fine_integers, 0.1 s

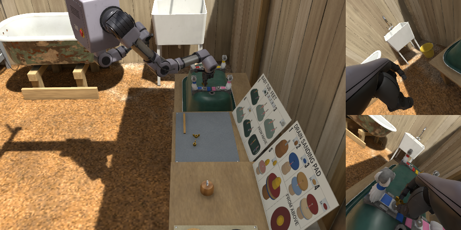R 600 -152 68, 1 0 -100, 56 83 1, 2, tips 15 34 124, 21 58 125, 5 45 63, -12 43 56, -28 40 51. L 439 323 168, 0 0 -100, -62 -79 0, 30, tips 15 -15 125, 23 -77 126, 5 -43 74, -11 -40 66, -27 -38 59. Base. Camera -488 -1484 1111, 42 68 -60, 84 -55 -3
60009,-15193,6785,9153,29969,69,222,1502,3432,12390,2144,5835,12510,500,4473,6313,-1178,4294,5592,-2777,4032,5113,43872,32345,16795,-29656,10230,-4,3013,1529,-1519,12462,2323,-7737,12558,500,-4327,7383,-1129,-3979,6566,-2714,-3802,5917,0,0,0

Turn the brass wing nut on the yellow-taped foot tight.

60009,-15194,5885,9154,29965,67,0,1841,4665,11979,2050,4543,12010,500,4481,6314,-1169,4302,5594,-2759,4042,5114,43869,32345,16793,-29657,10230,-3,2996,1538,-1526,12464,2312,-7671,12598,500,-4327,7392,-1158,-4038,6542,-2733,-3796,5856,16,-18,-3
